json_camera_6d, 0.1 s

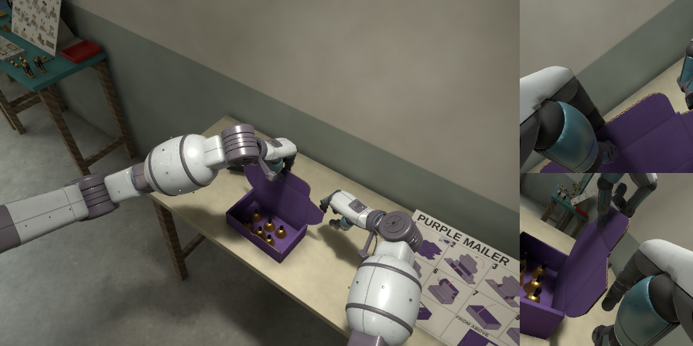R 208 128 1058, -23 33 92, -52 -84 17, 11, tips 21 36 153, 23 80 155, 9 54 93. L 67 3 1049, 8 58 81, -70 62 -37, 0, tips 22 -49 152, 25 -65 155, 9 -56 79. Base. Camera 1809, 3 -66 -75
{"right": {"position": [0.208, 0.128, 1.058], "rotation": [-0.824, 0.438, -0.359, -0.519, -0.838, 0.168], "gripper": 0.011, "thumb": [0.021, 0.036, 0.153], "index": [0.023, 0.080, 0.155], "middle": [0.009, 0.054, 0.093]}, "left": {"position": [0.067, 0.003, 1.049], "rotation": [0.713, 0.535, -0.453, -0.696, 0.617, -0.367], "gripper": 0.000, "thumb": [0.022, -0.049, 0.152], "index": [0.025, -0.065, 0.155], "middle": [0.009, -0.056, 0.079]}, "base": [0.000, 0.000, 0.000]}

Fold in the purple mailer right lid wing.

{"right": {"position": [0.189, 0.146, 1.043], "rotation": [-0.865, 0.406, -0.294, -0.467, -0.867, 0.176], "gripper": 0.011, "thumb": [0.021, 0.036, 0.153], "index": [0.023, 0.080, 0.155], "middle": [0.009, 0.054, 0.092]}, "left": {"position": [0.068, 0.011, 1.059], "rotation": [0.710, 0.540, -0.451, -0.700, 0.608, -0.374], "gripper": 0.001, "thumb": [0.026, -0.081, 0.137], "index": [0.032, -0.030, 0.137], "middle": [0.009, -0.056, 0.079]}, "base": [0.000, 0.000, 0.000]}
